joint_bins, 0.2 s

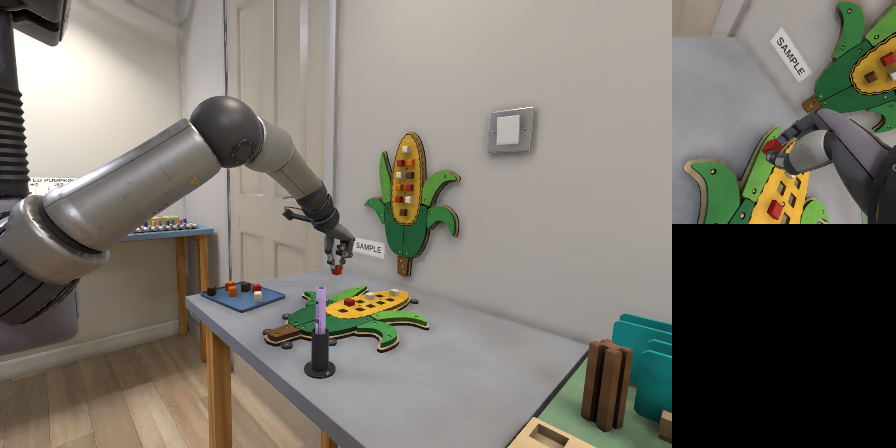R joints 133 19 37 83 -71 -39 49, 623 -77 81, 0 0 -100, 100 6 0, 5, tips 13 26 104, 13 50 105, 6 38 53, -9 36 47. Torso joints 606. Base. Camera 99 -676 286, 65 75 -13, 76 -65 2

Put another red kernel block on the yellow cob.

110 135 133 97 136 123 102 0 128 128 128 128 128 128 128 128 128 128 128 128 129 128 128 128
